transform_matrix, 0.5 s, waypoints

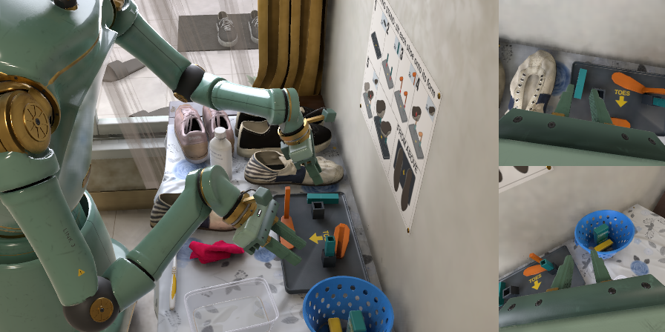R 613 -155 157, 80 -16 -57, -20 -98 0, 32. L 659 148 98, 42 2 -91, 7 -100 1, 30. Base. Camera 587 -969 1028, -6 77 -63, 100 8 0
right matrix: 0.559 -0.201 0.805 0.613 -0.116 -0.980 -0.164 -0.155 0.821 -0.002 -0.571 0.157; gripper: 0.032
left matrix: 0.905 0.068 0.420 0.659 0.064 -0.998 0.024 0.148 0.421 0.006 -0.907 0.098; gripper: 0.030
base: 0.000 0.000 0.000

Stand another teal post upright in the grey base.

left matrix: 0.904 0.067 0.422 0.658 0.064 -0.998 0.022 0.149 0.423 0.007 -0.906 0.094
